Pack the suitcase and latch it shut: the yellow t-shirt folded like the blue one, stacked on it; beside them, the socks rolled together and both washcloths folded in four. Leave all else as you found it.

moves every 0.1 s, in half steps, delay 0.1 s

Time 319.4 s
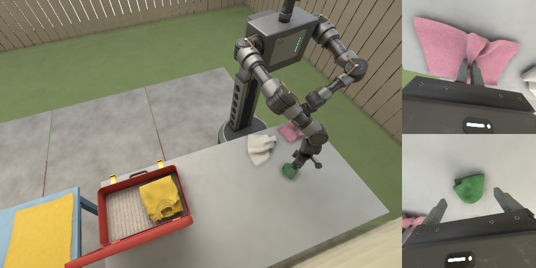C555 R632768377500600500435500424109e590668411 L658781452500600500408500460009e704675470

R500544498 L500478500
R502544500 L500476498
R500542500 L500474500502498500500
R498538500 L500476500
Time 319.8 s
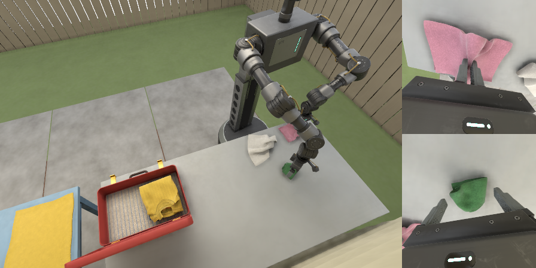C555 R632778377500600501435500424109e593677413 L659776452500600500408500460008e705670470

R500532500 L500478500
R502526500 L500482498
R502518500 L500488500
L500494502
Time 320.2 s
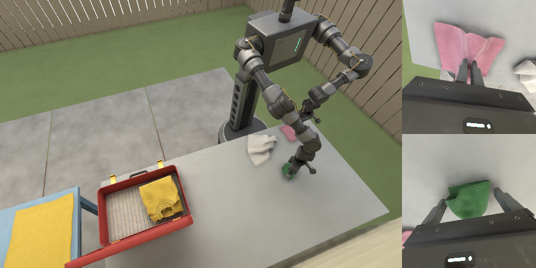C555 R632784377500600501435500424109e595682415 L659772452500600500409500459008e705668470

hold
hold
R498500500
hold
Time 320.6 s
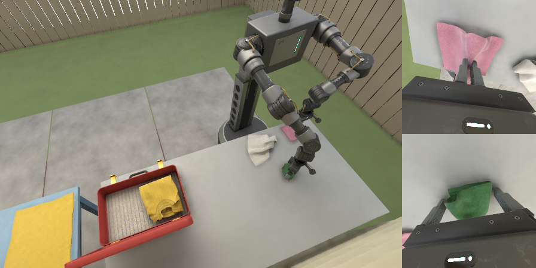C555 R632785377500600500435500424109e596683416 L659771452500600501409500459008e706668470

R500500500 L500498500
L500494500
R500500500500500500493 L500488498
L500482498
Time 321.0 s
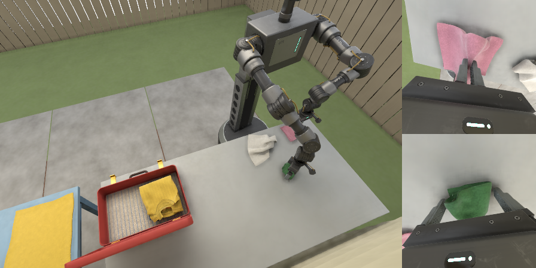C555 R632785377500600500435500424109e596683416 L659771452500600501409500459008e706667470

R500500500500500500486 L500478498500502500500
L500474498
R500500500500500500493 L500472498
L501470496
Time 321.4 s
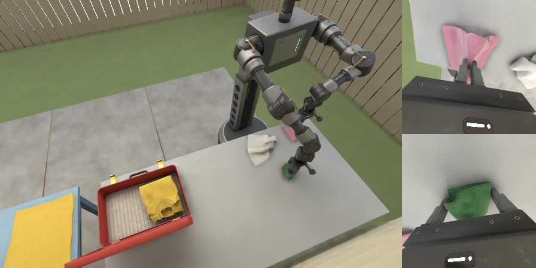C555 R632786377500600501435500424095e596683416 L659767451500600501408500460008e706664470

R500500500500500500493 L501470496
L501472496500502502500
R500500502500498500493 L501472496
L500472498
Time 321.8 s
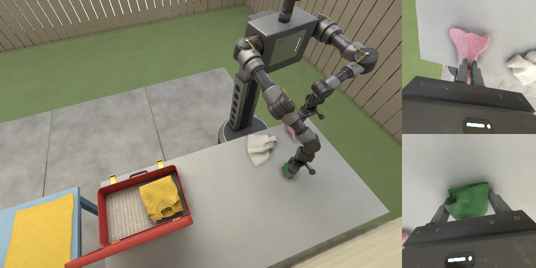C555 R632786377500600501435500424081e596683416 L659761450500600500408500461008e707660470

R500500500498500500494 L500472498500500500500
L501472496
R498500500500500500493 L501472496500502500500
L501470496
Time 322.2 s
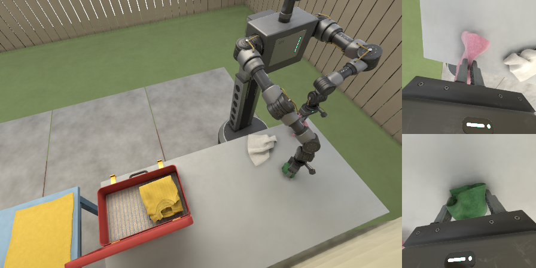C555 R632786377500600500435500424068e595683416 L659755450499600500408500461008e708656470

R500500500500500500493 L503470496500502500500
L503472496500502500500e498470502
R500498500500500500493 L501472496500502500500e496474501
L501472496500502500500e500474502
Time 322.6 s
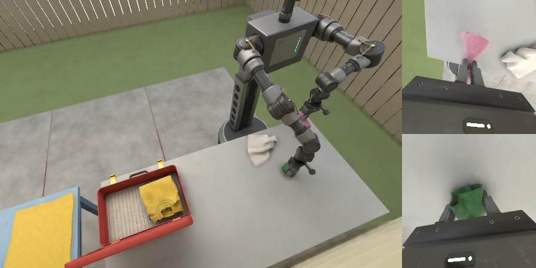C555 R632786377500600500435500424054e596683416 L659749449499600500407500463008e708651471

R500500502500500500495 L501474496500502500500e503478505
L503476496e503478505
R500500500500500500497 L501480496500502500500e502488502
L501482496
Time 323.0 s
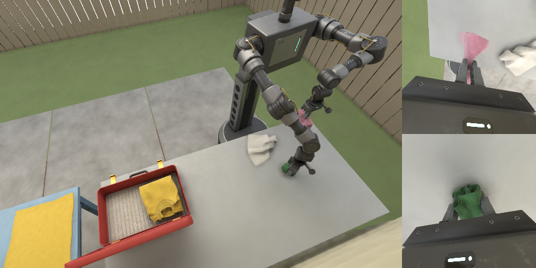C555 R632786377500600500436500424039e595682415 L660744448500600500407500464008e708645472

hold
L500496500
R500500500
hold
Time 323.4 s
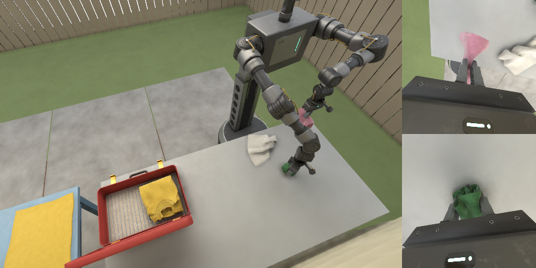C555 R632786377500600500436500423039e596682416 L660742448500600500407500464008e708645472

hold
hold
hold
hold
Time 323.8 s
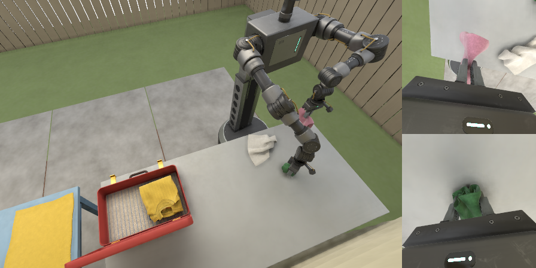C555 R632786377500600500436500423039e596682416 L660742448500600500407500464008e708645472

hold
hold
R500500500500500500497
R500500500500500500496
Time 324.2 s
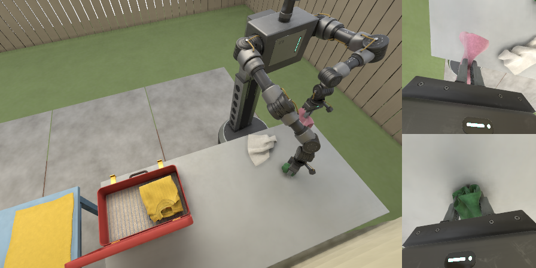C555 R632786377500600500436500424039e596682416 L660742448500600500407500464008e708645472

R500500500500500500509
R500500500500500500497
R500500500500500500497
R500500502500500500497
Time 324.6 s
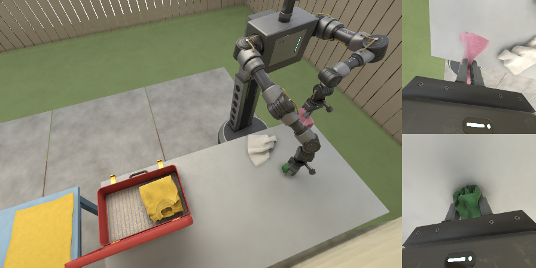C555 R632786377500600500436500424038e596683416 L660742448500600500407500464008e708645472

R500500502500500500497
R500500500
hold
R500500500500500500497
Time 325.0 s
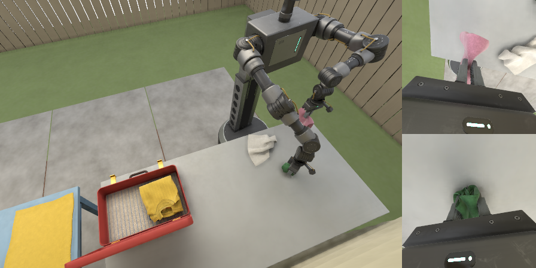C555 R632786377500600500436500424030e596683416 L660742448500600500407500464008e708645472

hold
R500500500500500500497
hold
R500500500500500500497
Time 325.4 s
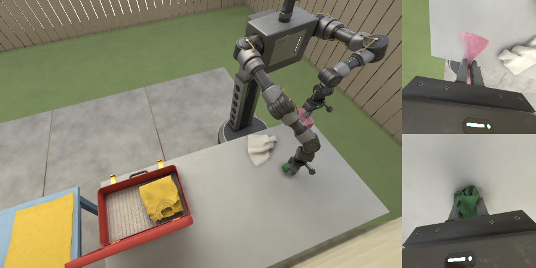C555 R632786377500600500436500424025e596683416 L660742448500600500407500464008e708645472

hold
hold
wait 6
R500496502
R500492502
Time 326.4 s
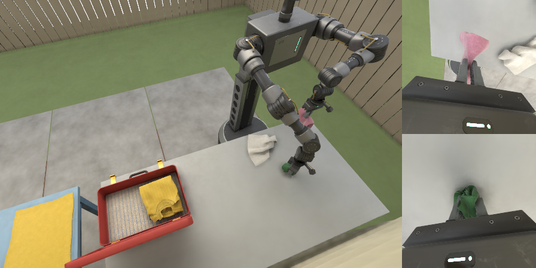C555 R632785377500600500436500424023e596682416 L660742448500600500407500464008e708645472

R500484502
R499480504
R499474504
R499472504
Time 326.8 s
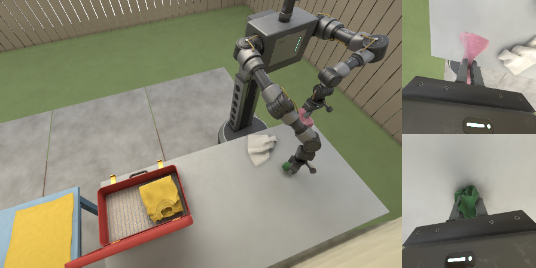C555 R632782377500600500436500424023e593679414 L660742448500600500407500464008e708645472

R499470504
R499472504
R500472502
R500476502
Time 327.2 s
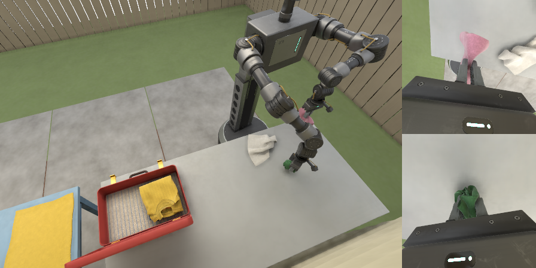C555 R632776378500600500436500424023e591675412 L660742448500600500407500464008e708645472

R499482504
R500488502
R500494502
hold
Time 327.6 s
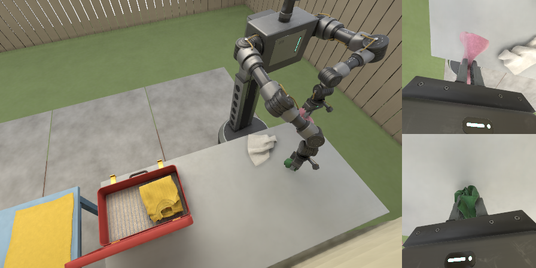C555 R632773378500600500436500424023e590672411 L660742448500600500407500464008e708645472

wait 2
R495492507500496500500 L504496499500498500500
R489482516500492500500 L509492498500496500500
R481470527500488500500 L513486496500492500500
R475460538500484500500 L517480495500488500500
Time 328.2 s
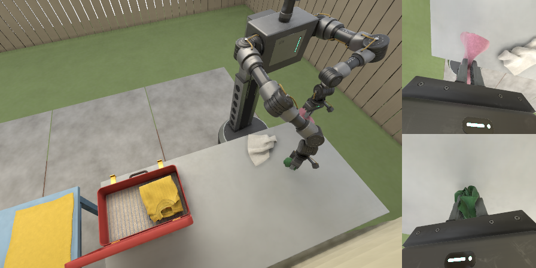C555 R630771380500600500438500421023e585668409 L661741447500600500407500463008e710644472

R467452547500478500500 L521476494498484500500
R464446550500476500500 L524474492498482500500
R463442554500474500500 L526472493500482500500
R463442554502474500500 L528472491500482500500
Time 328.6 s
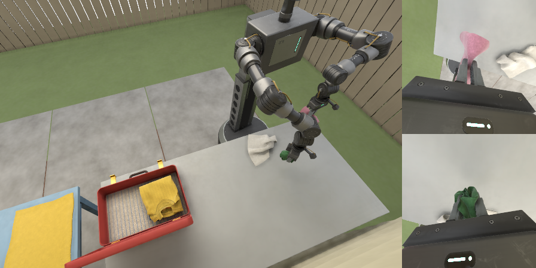C555 R624761389500600499451499413023e572658406 L665736446500600499412500453008e713640475

R461442554502474500497 L526472491500480500500
R461444554502474500496 L526472491500480500500
R461444554502474500509 L526472493500480500500
R463444554502474500497 L528472493500480500500
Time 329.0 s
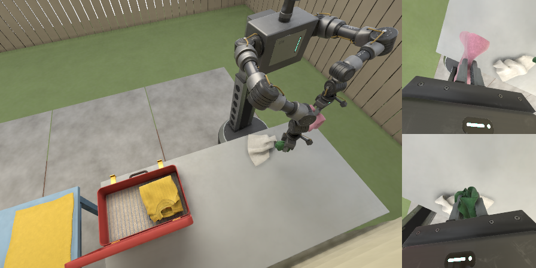C555 R617751399500600499465499406020e564651405 L670731444500600500418500443008e716638477

R463442554502474500500 L528472493500480500500
R463442554502474500497 L526472491500482500500
R466448549502476500500 L524476492500482500500e506476511
R470456541500480502500 L520478493500484500500e502472511
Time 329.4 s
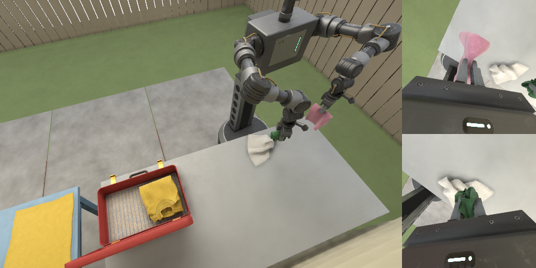C555 R610740410501600500483500402021e555642406 L675726442500600499426499433008e720635479

R478466532500484502500 L515484495500488500500e499476508
R483476523502490500500 L511488496500492500500e497480506
R492488513502494500500 L507494497
L502496498
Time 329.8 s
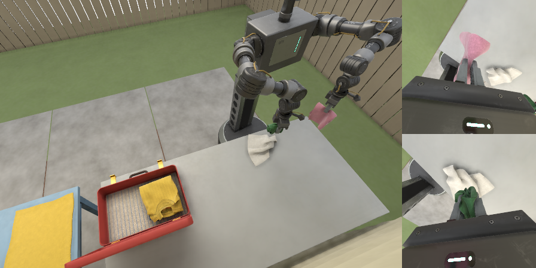C555 R604732417501600500494500400020e549637408 L679722441500600500432500427008e720629481

hold
hold
hold
hold
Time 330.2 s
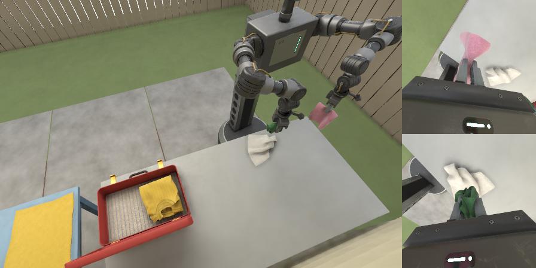C555 R604732417501600500495500400020e550637408 L679722441500600500432500427008e720629481

hold
R502498500
hold
hold
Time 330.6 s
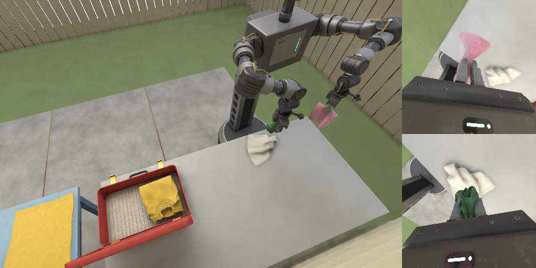C555 R604732417500600500495500400020e550636408 L679722441500600500431500427008e720629481

hold
hold
hold
B500500499
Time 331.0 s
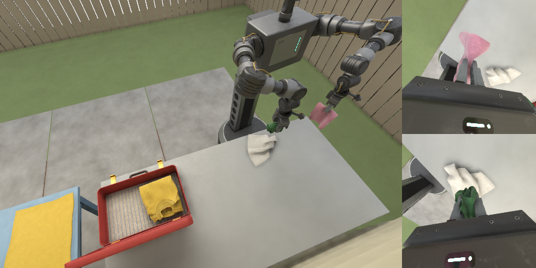C555 R605732417500600500495500400020e550636408 L679722441500600500431500427008e720629481

B500500496
B500500493
B500500490
B500500488
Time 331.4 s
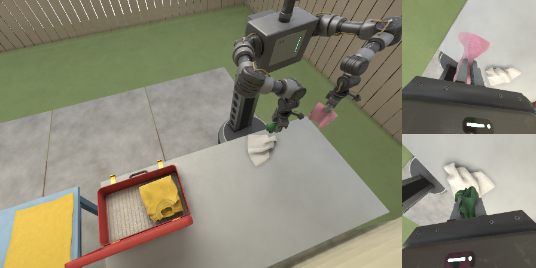C555 R603732417500600500494500400020e549636409 L678722441500600500431500428008e719629480

B500500486
B500500484
R500500502 B500500483
B500500483
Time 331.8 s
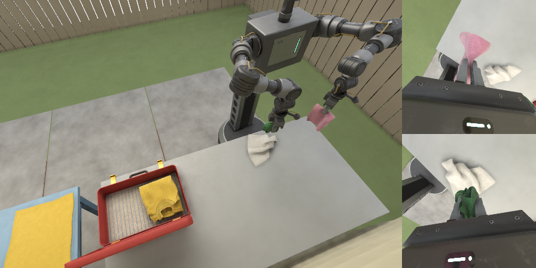C555 R598732417500600500490500400020e543636411 L674722438500600500428500430008e717629476

B500500483
R500500500 B500500483
B500500484
B500500485
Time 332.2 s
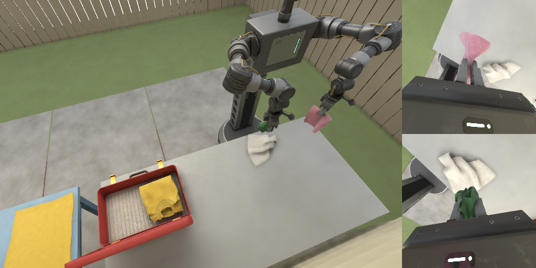C555 R592732418501600500485500401020e537636414 L668722435500600500425500434008e713629471

B500500486
B500500488
B500500490
B500500493
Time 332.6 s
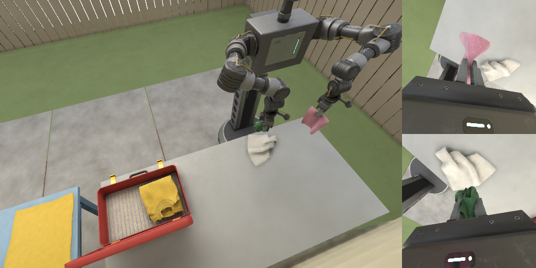C555 R586732419501600500481500402020e531636418 L663722432500600500422500437008e709629466

B500500496
hold
B500500498
B500500496
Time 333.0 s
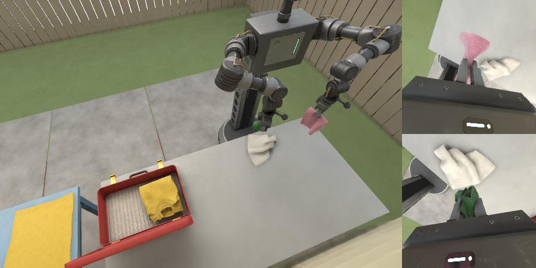C555 R585732419501600500480500402020e530636419 L662722432500600500422500438008e709629465

B500500494
B500500491
B500500489
B500500487
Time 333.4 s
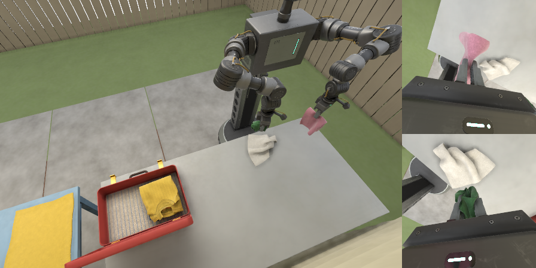C555 R583732420500600500478500402020e528636420 L660722431500600500421500439008e707629463

B500500486
L500500500500502500500 B500500484
B500500483
B500500482
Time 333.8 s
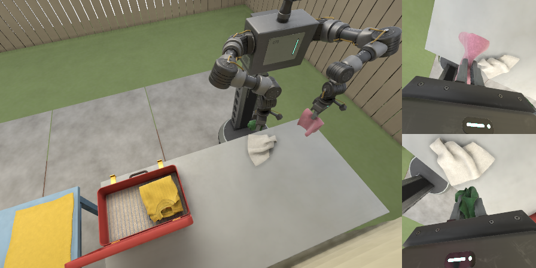C555 R577732421500600500474500403020e521636424 L655722428500600500418500443008e703629458

B500500482
B500500483
B500500483
B500500484
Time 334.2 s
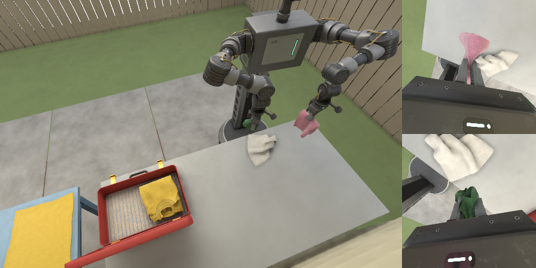C555 R571732423501600500469500405020e515636429 L649722426500600500415500448008e698629453

B500500485
B500500487
B500500488
B500500491
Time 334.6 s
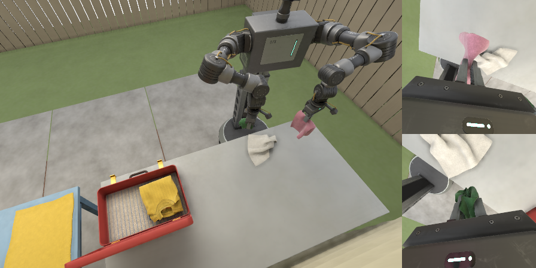C555 R566732424501600500465500406020e511636432 L644722425500600500413500451008e695629451

B500500493
B500500496
B500500497
B500500490
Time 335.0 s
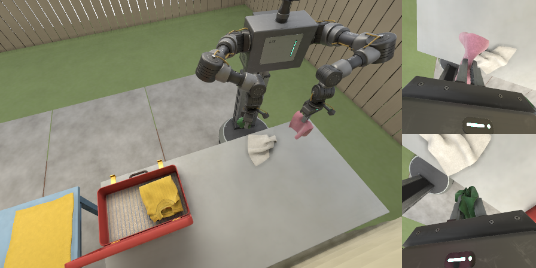C555 R563732425501600500463500407020e509636434 L642722424500600500412500453008e693629449

B500500474
R498500502 B500500456
L494498501 B500500444
R491500502 B500500442
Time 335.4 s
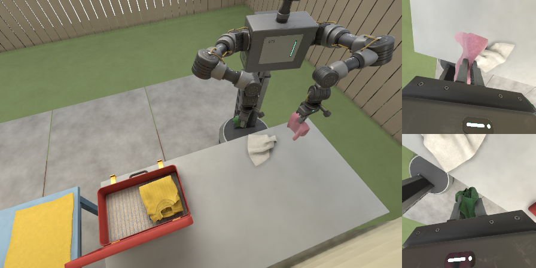C555 R554732430500600500455500411020e497636446 L631722421499600500408499461008e682629440

R496500501500502500500 L496498501 B500500448
B500500462
L506500501 B500500482
R508498500
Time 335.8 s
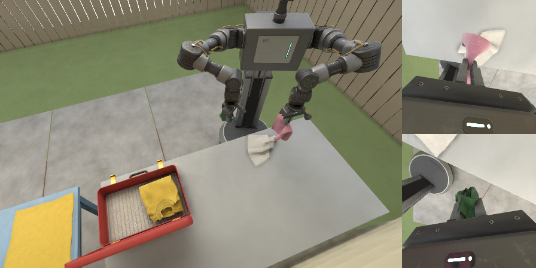C555 R537732438501600500443500418020e486637459 L613722420500600500404500474008e669629432

R507498497500498500497 L506502499 B500500500
R502500498500498500509 B500500499
R498500500500500500500 B500500497
R498500502500502500497 L498498502 B500500495
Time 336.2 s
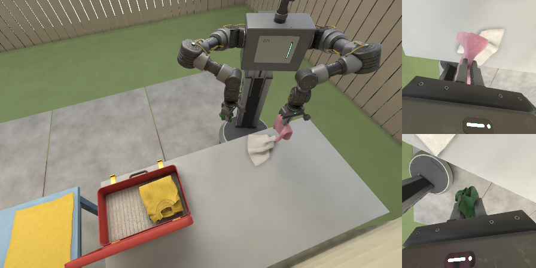C555 R538732438500600500444500417019e486637459 L614722420500600500404500474008e669629432

B500500493
B500500493
B500500492
B500500491
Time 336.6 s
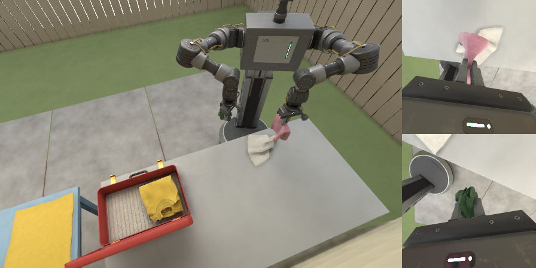C555 R536732439500600500442500419017e485636461 L612722420500600500403500475008e668629431

B500500490
B500500490
B500500489
B500500487
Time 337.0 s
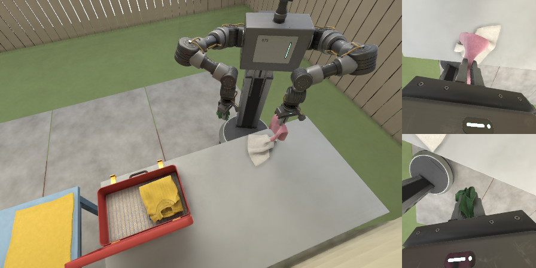C555 R533732442500600500439500421017e482636466 L608722420500600500402500478008e664629429

B500500486
B500500486
B500500486
B500500485
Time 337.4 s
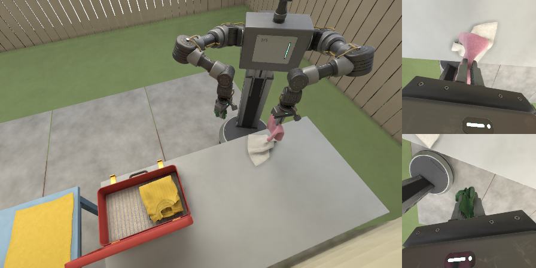C555 R529732445500600500436500423017e479636471 L603722420500600500402500482008e659629427

B500500484
B500500483
B500500483
B500500483
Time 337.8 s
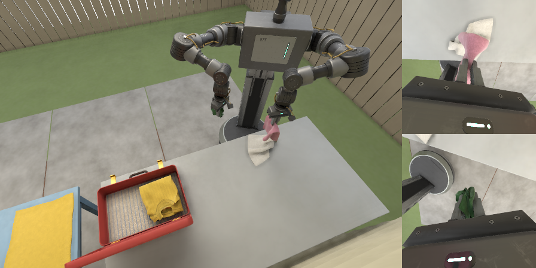C555 R524732449500600500432500426017e476636477 L597722420500600500401500487008e653629425

B500500482
B500500482
B500500481
B500500481
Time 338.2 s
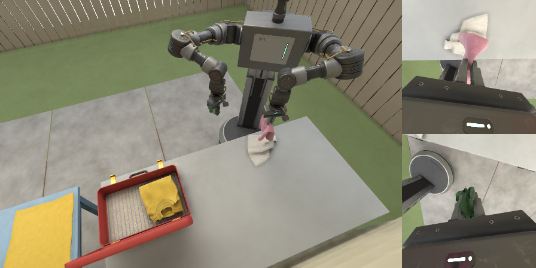C555 R519732453500600500429500430017e472636484 L591722421500600500400500492008e647629423

B500500481
B500500482
B500500482
B500500481
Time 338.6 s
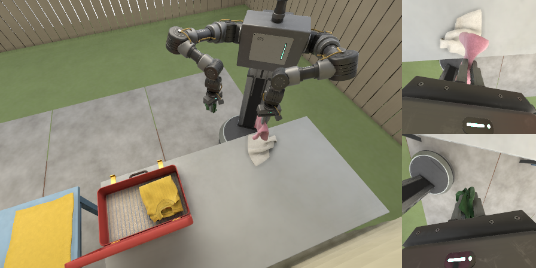C555 R514732458500600500425500434017e469636491 L584722422500600500400500497008e640629421

B500500481
B500500481
B500500482
B500500482
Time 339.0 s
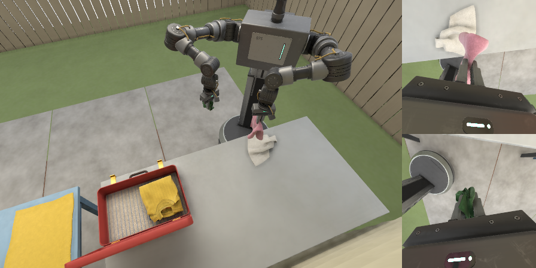C555 R510732463500600500422500437017e467636497 L578722423500600500400500502008e635629419

B500500483
B500500483
B500500483
B500500484
